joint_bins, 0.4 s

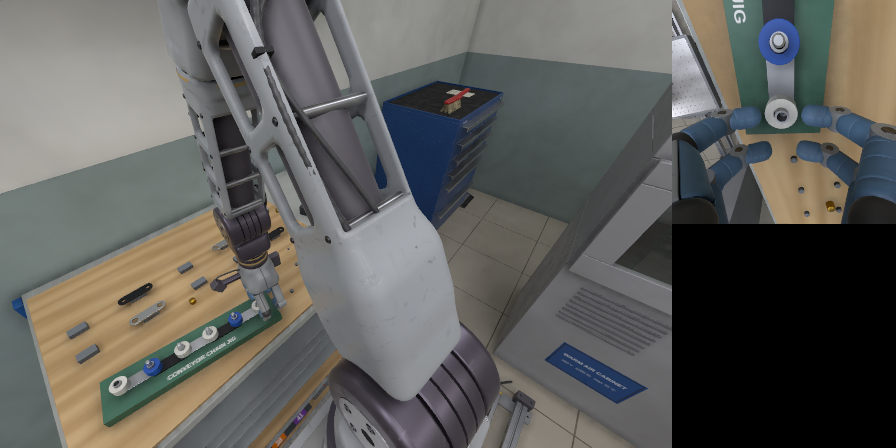R joints 6 28 139 1 12 3, 616 -39 48, 1 0 -100, 98 -18 1, 34, tips 18 -27 131, 18 23 131, -18 19 130, -18 -20 130. Torso joints 464. Base. Camera 242 127 604, 51 -57 -65, -74 -67 0

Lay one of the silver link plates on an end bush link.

128 120 128 127 136 129 79 128 129 128 128 129 127 128 130 128 128 126 128 128 128 128 128
